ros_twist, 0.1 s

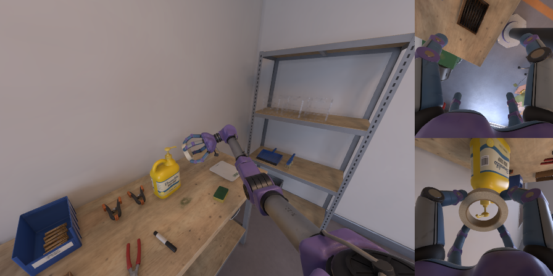R 804 -339 252, 34 85 -41, -55 53 65, 104, tips 0 -62 179, 61 0 179, -1 61 179, -62 0 179. L 329 364 397, 0 0 -100, 0 -100 0, 195, tips 0 110 179, 110 0 179, 0 -110 179, -110 0 179. Camera 100 -48 666, 79 -47 -39, -52 -86 0

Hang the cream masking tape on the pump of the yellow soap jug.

right_twist: {linear: {x: 0.057, y: 0.113, z: 0.060}, angular: {x: 0.00, y: 0.00, z: 0.00}}
right_gripper: {position: 0.089}
right_thumb: {thumb_x: 0.000, thumb_y: 0.000, thumb_z: 0.000}
right_index: {index_x: 0.000, index_y: 0.000, index_z: 0.000}
right_middle: {middle_x: 0.000, middle_y: 0.000, middle_z: 0.000}
right_ring: {ring_x: 0.000, ring_y: 0.000, ring_z: 0.000}
left_twist: {linear: {x: 0.000, y: 0.000, z: 0.000}, angular: {x: 0.00, y: 0.00, z: 0.00}}
left_gripper: {position: 0.195}
left_thumb: {thumb_x: 0.000, thumb_y: 0.000, thumb_z: 0.000}
left_index: {index_x: 0.000, index_y: 0.000, index_z: 0.000}
left_middle: {middle_x: 0.000, middle_y: 0.000, middle_z: 0.000}
left_ring: {ring_x: 0.000, ring_y: 0.000, ring_z: 0.000}
